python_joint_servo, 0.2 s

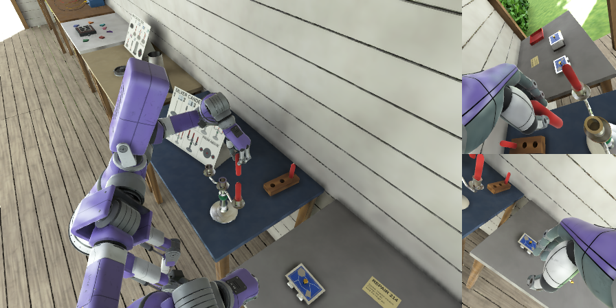R joints 143 94 -84 102 110 -90 -20, 380 -421 333, 0 -1 -100, 82 57 0, 35, tips 14 22 124, 24 72 125, 6 72 125, -10 40 66. L joints 98 36 -39 122 78 -99 28, 435 66 307, 3 -2 -100, -69 72 -4, 14, tips 15 -31 124, 24 -59 125, 6 -60 125, -10 -42 56. Torso joints 448. Base. Camera 352 -650 1035, 6 72 -70, 100 -9 -1
right.servo_j([2.495, 1.633, -1.457, 1.784, 1.927, -1.574, -0.347])
right.gripper.move(0.035)
right.move_thumb(0.014, 0.022, 0.124)
right.move_index(0.024, 0.072, 0.125)
right.move_middle(0.006, 0.072, 0.125)
right.move_ring(-0.010, 0.040, 0.066)
left.servo_j([1.707, 0.633, -0.678, 2.135, 1.361, -1.725, 0.482])
left.gripper.move(0.014)
left.move_thumb(0.015, -0.031, 0.124)
left.move_index(0.024, -0.059, 0.125)
left.move_middle(0.006, -0.060, 0.125)
left.move_ring(-0.010, -0.042, 0.056)
torso.move(0.448)
base.move(0.000, 0.000, 0.000)

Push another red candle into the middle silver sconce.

right.move_thumb(0.015, 0.022, 0.124)
right.move_ring(-0.010, 0.041, 0.065)
left.servo_j([1.743, 0.627, -0.665, 2.219, 1.485, -1.720, 0.514])
left.gripper.move(0.000)
left.move_thumb(0.017, -0.046, 0.119)
left.move_index(0.022, -0.053, 0.123)
left.move_middle(0.006, -0.053, 0.122)
left.move_ring(-0.010, -0.041, 0.057)
